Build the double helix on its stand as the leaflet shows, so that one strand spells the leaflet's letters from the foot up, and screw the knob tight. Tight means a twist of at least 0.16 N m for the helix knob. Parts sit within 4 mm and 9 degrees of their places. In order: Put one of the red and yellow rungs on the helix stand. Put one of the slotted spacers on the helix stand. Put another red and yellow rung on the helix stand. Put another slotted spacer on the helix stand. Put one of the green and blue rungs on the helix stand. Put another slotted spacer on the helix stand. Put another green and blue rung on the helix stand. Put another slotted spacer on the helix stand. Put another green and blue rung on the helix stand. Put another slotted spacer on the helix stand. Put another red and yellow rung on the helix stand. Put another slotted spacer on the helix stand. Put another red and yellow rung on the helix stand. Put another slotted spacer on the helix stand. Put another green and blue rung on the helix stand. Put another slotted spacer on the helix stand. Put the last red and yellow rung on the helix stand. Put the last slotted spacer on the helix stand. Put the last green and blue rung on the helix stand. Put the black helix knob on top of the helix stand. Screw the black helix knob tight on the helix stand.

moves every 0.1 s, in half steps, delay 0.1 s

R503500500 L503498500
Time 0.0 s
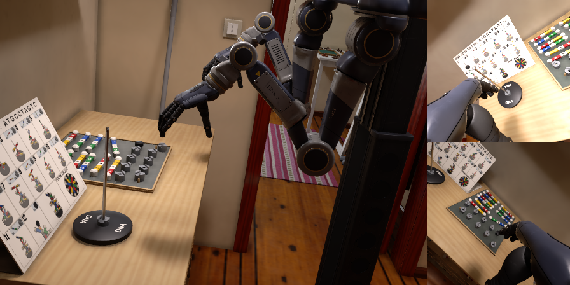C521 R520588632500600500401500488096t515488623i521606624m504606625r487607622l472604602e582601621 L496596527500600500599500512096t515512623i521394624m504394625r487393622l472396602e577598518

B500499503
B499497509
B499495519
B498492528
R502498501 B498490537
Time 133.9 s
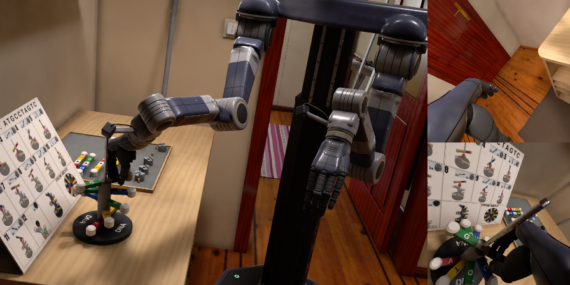C521 R456628516497600500435498576019t515530624i524564626m507564626r490543556l478542551e523591557 L574614489500600500541500591096t515512623i521394624m504394625r487393622l472396602e624615554

Rr500498507l501498506
Rt500499500
Rr500500504l500500502
Rr500500502l500500502
Rr500500502
hold
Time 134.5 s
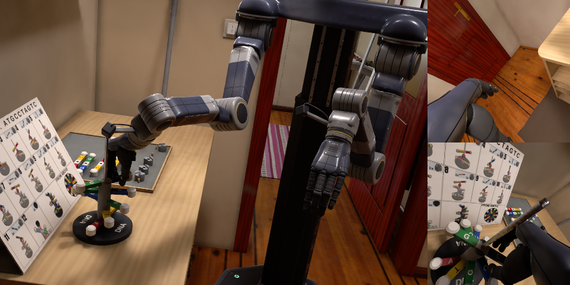C521 R456628516497600500435498576029t514525624i524569626m507569626r490541564l478540558e523591557 L574614489500600500541500591096t515512623i521394624m504394625r487393622l472396602e624615554

Rl500500501
R503496503r500500501l500500501
R508482506
R513466516
R523456535499504502500
R533454557497510503500t501499500m500501500e538524514
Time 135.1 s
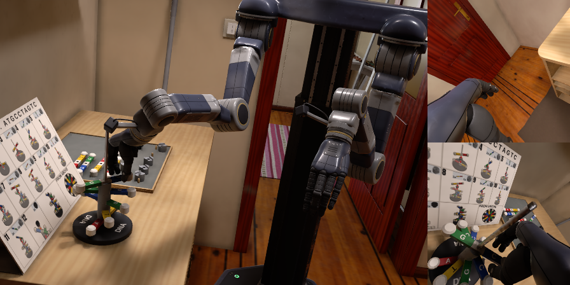C521 R458624518497600500435498576029t514525624i524569626m507569626r490541566l478539559e524592558 L574614489500600500541500591096t515512623i521394624m504394625r487393622l472396602e624615554

R536472582495528506500e554524514
R529494602492548509500t500498500i500502500m500502500e557520513
R510514607494558513500e548512509
R491530604496562515500t500498500i500503500m500502500e534502503
R482536600497562516500e524492494
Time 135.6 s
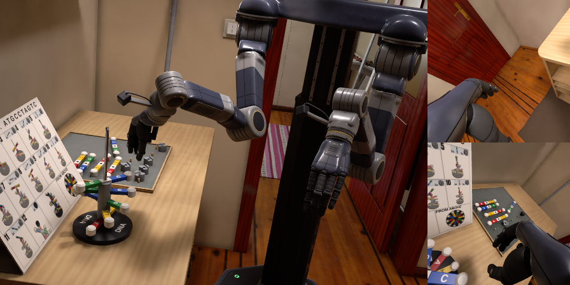C521 R464619540489599496463499593032t515523624i524570626m507570626r490541566l478539559e538598562 L574614489500600500541500591096t515512623i521394624m504394625r487393622l472396602e624616554

R480536598499562517500t500498500m500502500e516486484
R480536598500560516500e505480478
R482536597502560517500t500497500i500502500m500502500e492476475
R480534595504562517500t500498500e475484487
R480536595506558515500t500498500m500502500e457498501
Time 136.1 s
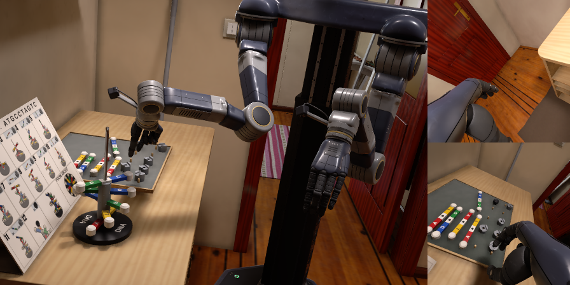C521 R459628565475597504515500599036t515522624i524572626m507572626r490541566l478539559e541594558 L574614489500600500541500591096t515512623i521394624m504394625r487393622l472396602e624616554

R481540594505546512500e460510511
R485540587504534508500
R490534568503518505500
R497526544
R502514523500500500500
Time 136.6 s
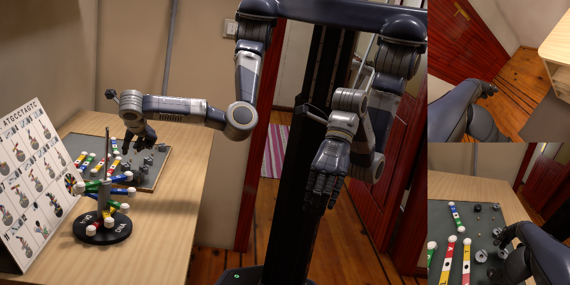C521 R453640592469593521556500583040t515519624i524574626m507575626r490541566l478539559e532597561 L574614489500600500541500591096t515512623i521394624m504394625r487393622l472396602e624615554

hold
hold
hold
R492514506
R484530513
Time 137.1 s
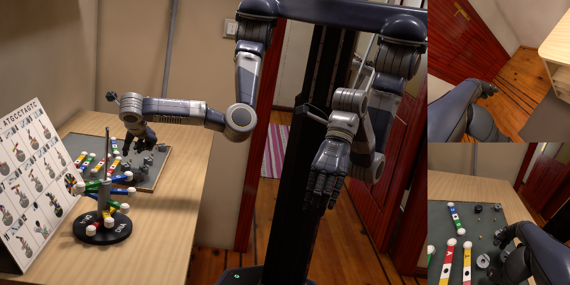C521 R454642595469593521556500583040t515519624i524574626m507575626r490541566l478539559e532598563 L574614489500600500541500591096t515512623i521394624m504394625r487393622l472396602e624615554

R483540512
R484542510
R491538508
R499532504
R500526503
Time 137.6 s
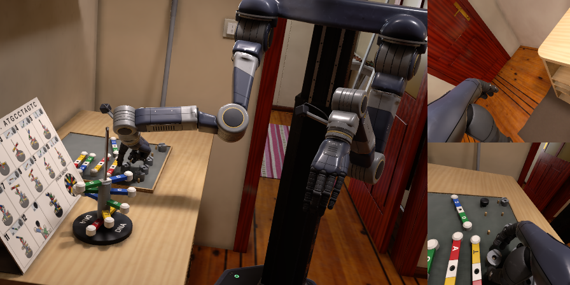C521 R449653598469593521557500583040t515519624i524574626m507575626r490541566l478539559e527600565 L574614489500600500541500591096t515512623i521394624m504394625r487393622l472396602e624615554

R502518501
R502508501
R502502501
hold
Rt500505500i500493500m500495500
Rt500506500m500494500
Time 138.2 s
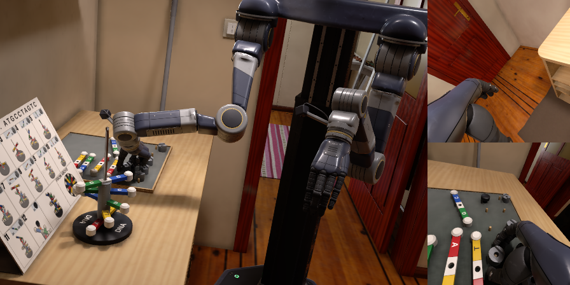C521 R449657598469593521556500583040t515519624i524574626m507575626r490541566l478539559e527601566 L574614489500600500541500591096t515512623i521394624m504394625r487393622l472396602e624615554

Ri500492500m500494500
Rt500505500i499492500m500494500
Rt500504500i499492500m500494500
Rt500499500i499498499m500494500
Rt501504499i499494498m499498499
